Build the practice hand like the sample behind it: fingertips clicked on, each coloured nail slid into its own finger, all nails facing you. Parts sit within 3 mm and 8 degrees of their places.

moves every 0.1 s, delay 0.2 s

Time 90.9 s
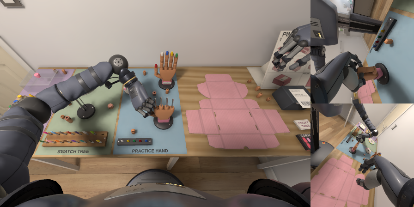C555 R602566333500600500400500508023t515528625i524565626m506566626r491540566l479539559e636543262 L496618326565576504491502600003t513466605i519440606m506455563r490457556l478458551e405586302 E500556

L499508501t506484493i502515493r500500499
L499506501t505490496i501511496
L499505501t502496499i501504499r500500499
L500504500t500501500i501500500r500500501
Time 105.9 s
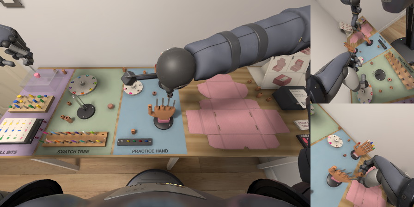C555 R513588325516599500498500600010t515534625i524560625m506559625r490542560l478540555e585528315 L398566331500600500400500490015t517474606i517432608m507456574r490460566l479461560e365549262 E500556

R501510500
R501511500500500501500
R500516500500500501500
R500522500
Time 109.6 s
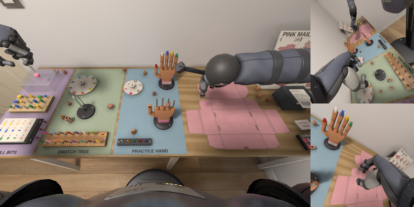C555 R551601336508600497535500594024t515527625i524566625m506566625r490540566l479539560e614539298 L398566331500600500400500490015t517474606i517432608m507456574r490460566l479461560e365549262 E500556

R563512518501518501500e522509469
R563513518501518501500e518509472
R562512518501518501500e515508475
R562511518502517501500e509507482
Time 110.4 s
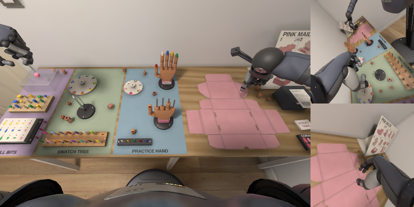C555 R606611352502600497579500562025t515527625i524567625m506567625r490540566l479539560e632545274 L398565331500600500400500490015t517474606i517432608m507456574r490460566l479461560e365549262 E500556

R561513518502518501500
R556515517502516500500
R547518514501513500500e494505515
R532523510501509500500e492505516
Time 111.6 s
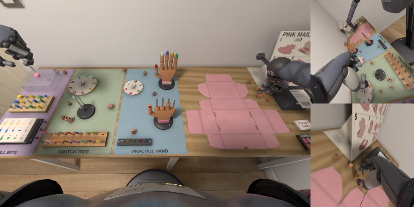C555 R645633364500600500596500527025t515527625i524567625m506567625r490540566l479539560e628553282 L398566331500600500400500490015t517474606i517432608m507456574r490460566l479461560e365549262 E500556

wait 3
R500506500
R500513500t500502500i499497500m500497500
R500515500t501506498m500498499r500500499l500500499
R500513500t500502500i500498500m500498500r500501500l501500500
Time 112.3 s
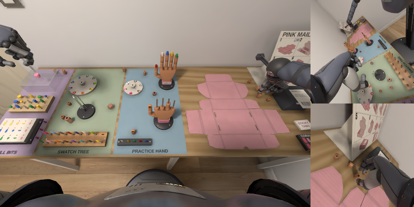C555 R645634364500600500596500527025t515527625i524567625m506567625r490540566l479539560e628554282 L398566331500600500400500490015t517474606i517432608m507456574r490460566l479461560e365549262 E500556

R500508500l500500501
Rr500500501l500500501
hold
Rt500505500i500495500m500496500
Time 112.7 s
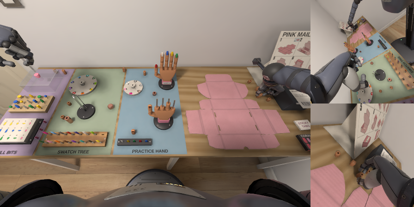C555 R645640364500600500596500527020t515530625i524564625m506565625r490541566l479539560e626556284 L398566331500600500400500490015t517474606i517432608m507456574r490460566l479461560e365549262 E500556

Rt500506500m500495500
Rt500506500i500494500m500495500
Rt500502499i500499499m500499499
Rt500506498i499498499m500498498r500500498l500500498
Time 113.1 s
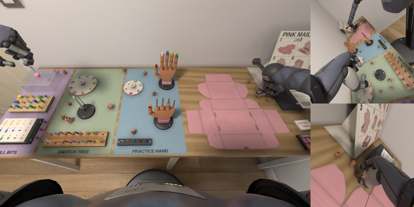C555 R645639364500600500596500527013t515533625i524560626m506562626r490540566l479539560e626556284 L398566331500600500400500490015t517474606i517432608m507456574r490460566l479461560e365549262 E500556

Rr500500497
Ri499498500m500496499l501500497
Rt500504499r500500497
Rt500503499m500497499r500500497l501500497
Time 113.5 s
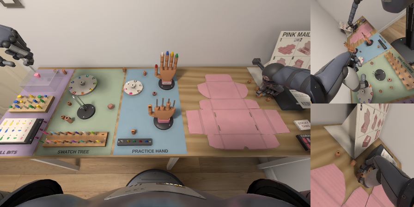C555 R645639364500600500596500527011t515535624i523559625m506562625r490540564l479539558e626556284 L398566331500600500400500490015t517474606i517432608m507456574r490460566l479461560e365549262 E500556

hold
Rt500504499r499501498l500501499
R500499500i500499500l500501499
R500492500
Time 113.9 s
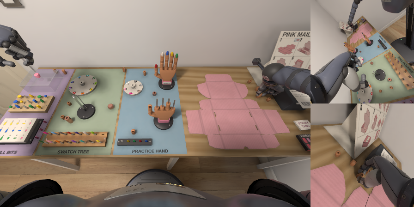C555 R645639364500600500596500527011t515534624i523558625m506561625r491540561l479539555e626556284 L398566331500600500400500490015t517474606i517432608m507456574r490460566l479461560e365549262 E500556

R500484500
R500474499
R498466498e506485492
R489466496500498501500
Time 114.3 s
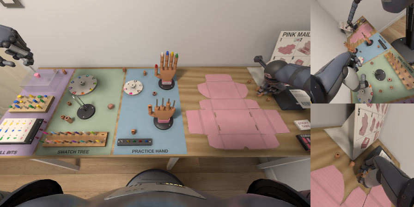C555 R645635364500600500596500527011t515534624i523558626m506561625r490541560l479540555e627555283 L398566331500600500400500490015t517474606i517432608m507456574r490460566l479461560e365549262 E500556

R477470493499495501500
R461475488499492500500
R448479485500489500500i500498499
R442482483500487500500t500505499e504493490
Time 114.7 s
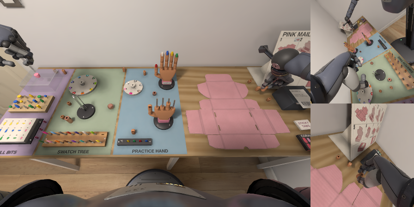C555 R638621361500600500595500532011t515534624i523558626m506561625r490541560l479540555e630549278 L398566331500600500400500490015t517474606i517432608m507456574r490460566l479461560e365549262 E500556

R440483482500487500500r500501499e501493497
R439484482500487500500l500500499e500494500
R439485482499486501500e498495504
R439486482499486501500e496494509
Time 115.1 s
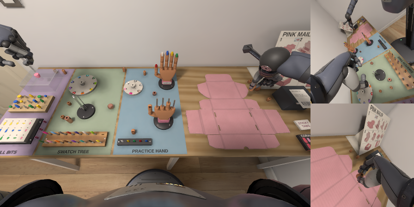C555 R613613354500600501587499549010t515534625i524558625m506561625r490541560l479540555e632546274 L398566331500600500400500490015t517474606i517432608m507456574r490460566l479461560e365549262 E500556

R439485482499487500500e492493516
R439485482499487500500e489493521
R439485482499487500500e486493525
R439485482500487501500e480489529
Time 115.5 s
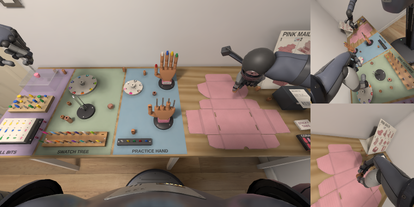C555 R586605346500600500575499566010t515534625i524558625m506561625r490542559l478540554e630543278 L398565331500600500400500490015t517474606i517432608m507456574r490460566l479461560e365549262 E500556

R439485482500487501500
R440485482499487500500
R440484482499486500500t499504498
R440484482500486501500t499505498e461486534
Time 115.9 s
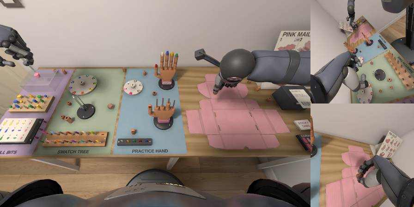C555 R560599338500600501561499579010t515534625i524558625m506561625r490542559l478540554e622540290 L398566331500600500400500490015t517474606i517432608m507456574r490460566l479461560e365549262 E500556

R440485483500487501500e457483533
R443486483499488500500t500505499e454483530
R449487485499489500500r500500499e455476522
R462491488500491500500e465477513
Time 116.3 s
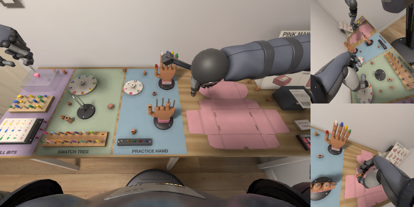C555 R534592330500600500544500590010t514534624i524558625m506562625r490542559l478540554e605534305 L398566331500600500400500490015t517474606i517432608m507456574r490460566l479461560e365549262 E500556

R475496492500494501500
R488502496t500504499m500497500
R497506499t500503499i500499500m500498500r500500501
R501506501l501500501
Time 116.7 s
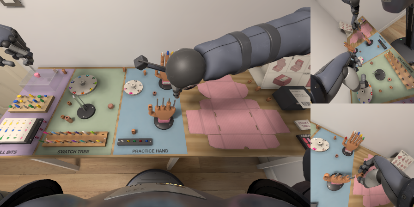C555 R519589325500600500533500594010t514534624i524558625m506562625r490541559l478540554e590526312 L398566331500600500400500490015t517474606i517432608m507456574r490460566l479461560e365549262 E500556

R501503500
R500501500t501503499r500500501
hold
hold
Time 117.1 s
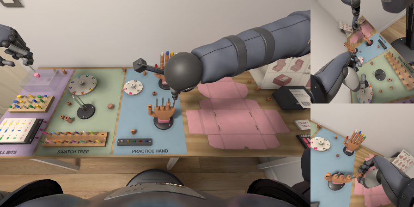C555 R519591325500600500533500594011t514534624i524558625m506562626r490541560l479540554e588527313 L398566331500600500400500490015t517474606i517432608m507456574r490460566l479461560e365549262 E500556

hold
hold
R500502499503500498500e493494501
R500504499506500496500e487490503
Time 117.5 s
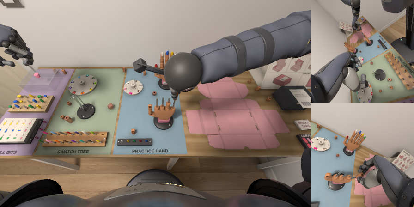C555 R518591325500600500533500594011t515534624i524558625m506562626r490541560l479540555e588527313 L398566331500600500400500490015t517474606i517432608m507456574r490460566l479461560e365549262 E500556

R500506499505500497500e487491502
R500509499503500498500e491495502
R500515500e493504504
R500521500e496511506
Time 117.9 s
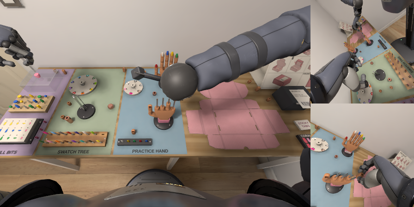C555 R519594325504600506533493594011t515534624i524558625m506562626r490541560l479540555e585525314 L398566331500600500400500490015t517474606i517432608m507456574r490460566l479461560e365549262 E500556

R501526500e495515506
R500526500e495516506
R500521500e496513505
R500514500
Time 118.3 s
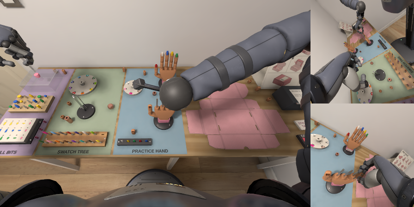C555 R519604325504600507533492594011t515534624i524558625m506562626r490541560l479540555e581530316 L398566331500600500400500490015t517474606i517432608m507456574r490460566l479461560e365549262 E500556

R500507499
hold
R500500500
hold
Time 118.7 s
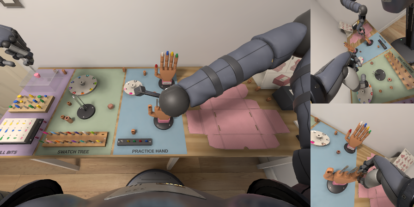C555 R519609325504600507533492594011t515534624i524558625m506562626r490541560l479540555e580533317 L398566331500600500400500490015t517474606i517432608m507456574r490460566l479461560e365549262 E500556

hold
Rt500501500i500499500m500499500
Rt500499500i500501500m500501500
Rt500498500i500502500m500502500
Rt500497500i500504500m500504500
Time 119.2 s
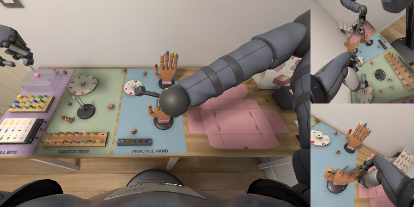C555 R519609325504600507533492594011t515534624i524558625m506562626r490541560l479540555e580533317 L398566331500600500400500490015t517474606i517432608m507456574r490460566l479461560e365549262 E500556

Rt500496500i500505500m500504500
Ri500505500m500502500r500500502l500500502
Rr500499503l500499502
R500499500m500499499r500498503l500499503
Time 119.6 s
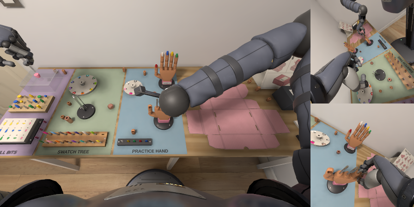C555 R519609325504600507533492594018t515531624i524562625m506566626r490541560l479540555e580533317 L398566331500600500400500490015t517474606i517432608m507456574r490460566l479461560e365549262 E500556

R500493500t500499500r500499503
R501486500l500500502
R501478500r500500502l500500502
R501473500
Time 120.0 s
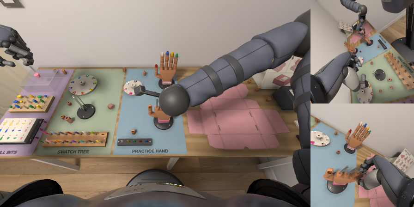C555 R519607325504600507533492594021t515529624i524565625m506565625r490540564l478539558e581531317 L398566331500600500400500490015t517474606i517432608m507456574r490460566l479461560e365549262 E500556

R505480500500499500500r500500501
R511490502500497500500e516491491
R524499506499494499500e532496485
R538505509499491499500t500499500i500501500m500501500e549501475
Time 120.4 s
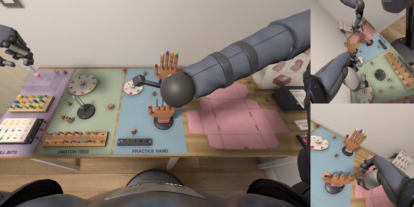C555 R520598325504600507532492594022t515528624i524565625m506565625r490540566l478539559e584527315 L398566331500600500400500490015t517474606i517432608m507456574r490460566l479461560e365549262 E500556

R550509511499489499500
R558511512499487499500
R561512513499486498500
R561511513499486498500i500501500m500501500e559519432
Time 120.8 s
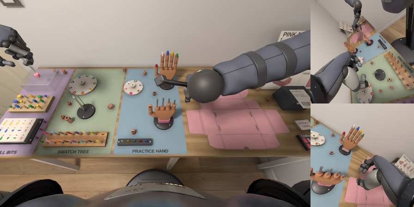C555 R534599329505600506520493598023t515528624i524566625m506566625r490540566l478539560e604527304 L398566331500600500400500490015t517474606i517432608m507456574r490460566l479461560e365549262 E500556

R559511514499486498500e550526430
R559511514500486498500t500499500e539530431
R561512513500486498500e526528437
R561512513499486498500e517525446
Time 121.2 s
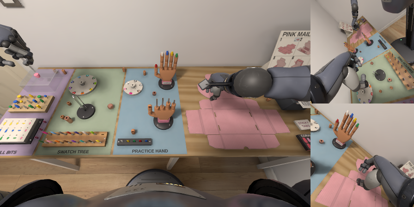C555 R560604335506600505499495600024t515527624i524567625m506567625r490540566l478539560e630537276 L398566331500600500400500490015t517474606i517432608m507456574r490460566l479461560e365549262 E500556

R561511513500485498500e510520457
R560511514500485498500
R560511514500486497500
R560511514500486497500
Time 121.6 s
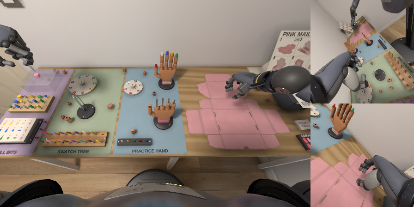C555 R587610341507600506478496597025t514527624i524567625m506567625r490540566l478539560e638547253 L398566331500600500400500490015t517474606i517432608m507456574r490460566l479461560e365549262 E500556

R560511513500485497500
R559511513500485498500
R559511514500485498500
R559512514500485497500
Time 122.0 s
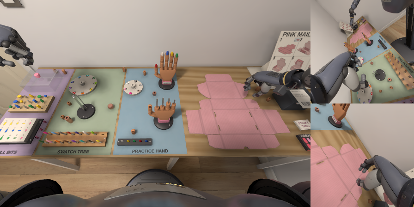C555 R613615347509599507458497591025t514527624i524567625m506567625r490540566l478539560e639549248 L398566331500600500400500490015t517474606i517432608m507456574r490460566l479461560e365549262 E500556

R557512513500486497500e493497532
R555511513501487498500e491500538
R549513512501488498500e489509540 Le499501500
R541518510501490498500
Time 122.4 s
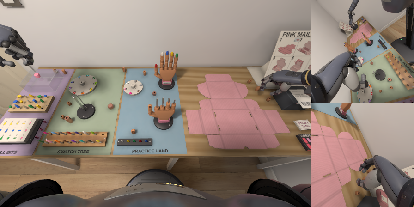C555 R641621354510599509438499578025t514527624i524567625m506567625r490540566l478539560e636549262 L398566331500600500400500490015t517474606i517432608m507456574r490460566l479461560e365549262 E500556

R526522506501494498500
R512525502e491522516
R505522500e494520507 Le500500501
R502517498
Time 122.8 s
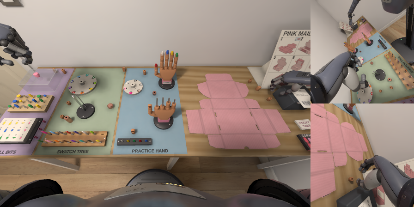C555 R655626357510599511429500570025t514527624i524567625m506567625r490540566l478539560e632554274 L398565331500600500400500490015t517474606i517432608m507456574r490460566l479461560e365548261 E500556

R501510500500500500500
R500505501
hold
hold
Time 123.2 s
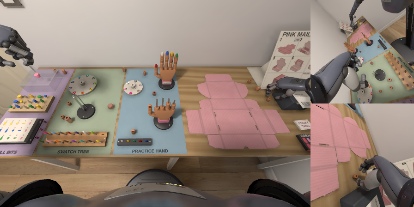C555 R657635357511599511428500570025t514527624i524567625m506567625r490540566l478539560e630561277 L398566331500600500400500491015t517474606i517432608m507456574r490460566l479461560e365549262 E500556

R500500499e501504498
Re501505498
hold
hold
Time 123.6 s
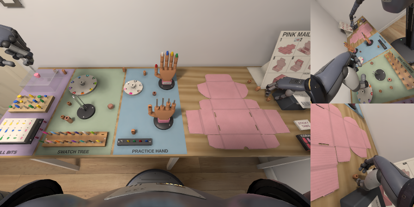C555 R656636358511599511428500570025t514527624i524567625m506567625r490540566l478539560e629562277 L398566331500600500400500490015t517474606i517432608m507456574r490460566l479461560e365549262 E500556

R501503499
R502507499
R501512499
R501515499t501503500i500497500m500497500e495513504
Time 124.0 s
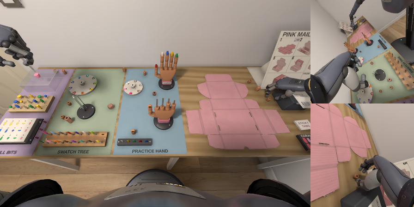C555 R657636357511599511428500570025t514527624i524567625m506567625r490540566l478539560e629563277 L398566331500600500400500490015t517474606i517432608m507456574r490460566l479461560e365549262 E500556

R501513500t501504499m500498499r500500499l501500499e494513504
R500509500500500499500t500502500m500498500r500501500l501500500e497509502
R500504500t500503500i499498500m500499500
Rt500500501i499500500r500500501
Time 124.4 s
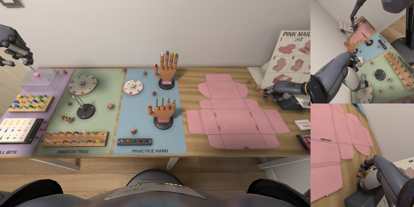C555 R657641357511599511428500570021t515529624i524565625m506565625r490540566l478539559e627567279 L398566331500600500400500490015t517474606i517432608m507456574r490460566l479461560e365549262 E500556

Rt500503500i500498500m500499500r500500499
Ri500495500m500497500r500499500
Rt500505500m500496500
Ri500495500m500496500
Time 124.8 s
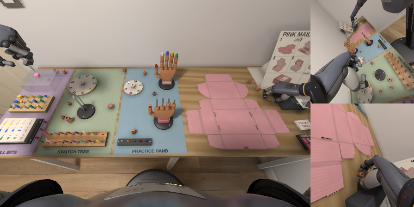C555 R657643357511599511428500570017t515531624i523563626m506564625r490540566l479539559e627569279 L398566331500600500400500490015t517474606i517432608m507456574r490460566l479461560e365549262 E500556

Rt500499500i500499499m500496500
Rt501503499i500497499m500500499r500501499
Rt501506498i499496499m500500499r500500497l500500498
Rt501507498i500497499
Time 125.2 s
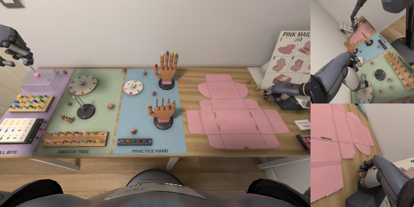C555 R657643357511599511428500570013t515531625i524559625m506559625r490540566l479539559e627568279 L398566331500600500400500490015t517474606i517432608m507456574r490460566l479461560e365549262 E500556

Ri499496499m500499500r500500497l500500497
Rm500498500r500500497
Rl500500498
Rr500501498l500501498
